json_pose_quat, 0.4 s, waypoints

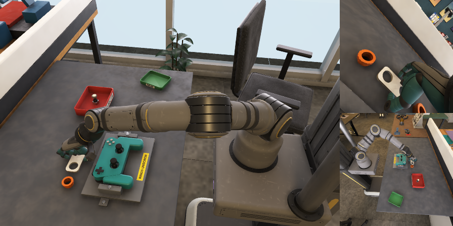R 610 85 879, 0 0 -100, 100 -1 0, 30, tips 12 10 91, 13 69 92, 6 37 62. Base. Camera 263 524 1560, 8 -71 -70, -99 -13 1
{"arm": {"position": [0.610, 0.085, 0.879], "rotation": [0.000, 0.711, 0.703, 0.000], "gripper": 0.030, "thumb": [0.012, 0.010, 0.091], "index": [0.013, 0.069, 0.092], "middle": [0.006, 0.037, 0.062]}, "base": [0.000, 0.000, 0.000]}

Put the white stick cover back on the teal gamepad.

{"arm": {"position": [0.610, 0.084, 0.877], "rotation": [-0.001, 0.711, 0.703, -0.001], "gripper": 0.022, "thumb": [0.013, 0.015, 0.090], "index": [0.014, 0.062, 0.091]}}
